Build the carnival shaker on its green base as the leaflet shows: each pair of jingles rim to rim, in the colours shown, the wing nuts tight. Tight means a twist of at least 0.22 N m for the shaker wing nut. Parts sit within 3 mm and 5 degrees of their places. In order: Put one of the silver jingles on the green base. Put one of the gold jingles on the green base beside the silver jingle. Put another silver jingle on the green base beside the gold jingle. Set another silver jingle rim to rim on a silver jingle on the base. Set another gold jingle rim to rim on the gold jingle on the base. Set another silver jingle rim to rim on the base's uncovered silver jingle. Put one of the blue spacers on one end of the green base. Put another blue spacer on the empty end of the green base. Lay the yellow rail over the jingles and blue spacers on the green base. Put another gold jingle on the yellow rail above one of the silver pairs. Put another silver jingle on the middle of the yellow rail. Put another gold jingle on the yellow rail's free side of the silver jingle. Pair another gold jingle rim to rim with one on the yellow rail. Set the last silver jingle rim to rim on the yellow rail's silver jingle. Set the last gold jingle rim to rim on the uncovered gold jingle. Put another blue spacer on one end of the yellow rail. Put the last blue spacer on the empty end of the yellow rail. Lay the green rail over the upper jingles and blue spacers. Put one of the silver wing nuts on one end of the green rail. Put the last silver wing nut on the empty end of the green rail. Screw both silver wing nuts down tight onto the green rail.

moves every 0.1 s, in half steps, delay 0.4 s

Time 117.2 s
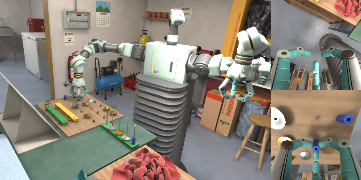C520 R415635557500600500477500597017t500483633i515508633m486508633e431556623 L607568434500600500401500489031t500523632i520488633m480488633e667534460

R504440498
R509414489
R524404472m504498498
R544414447
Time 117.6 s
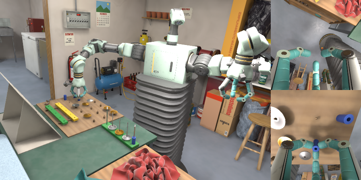C520 R415635558500600500477500597013t500485632i513507632m488507632e431556623 L607568434500600500401500489031t500523632i520488633m480488633e667534460

R562434423e471466432
R575452406e463454409
R581460398e462452395
R585464397
